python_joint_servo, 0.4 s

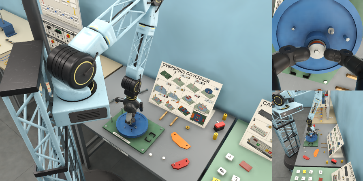R joints -39 68 -2 137 -3 -25 -18, 324 196 87, 1 0 -100, 51 86 1, 22, tips 0 -25 158, 30 99 175, 0 21 160, -30 95 176. Torso joints 811. Base. Camera 132 -741 1151, 17 73 -66, 97 -22 0
arm.servo_j([-0.673, 1.182, -0.028, 2.388, -0.057, -0.437, -0.321])
arm.gripper.move(0.022)
arm.move_thumb(0.000, -0.025, 0.158)
arm.move_index(0.030, 0.099, 0.175)
arm.move_middle(0.000, 0.021, 0.160)
arm.move_ring(-0.030, 0.095, 0.176)
torso.move(0.811)
base.move(0.000, 0.000, 0.000)

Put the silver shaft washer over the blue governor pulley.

arm.servo_j([-0.674, 1.192, -0.027, 2.381, -0.056, -0.441, -0.321])
arm.gripper.move(0.007)
arm.move_thumb(0.000, -0.015, 0.153)
arm.move_middle(0.000, 0.007, 0.153)
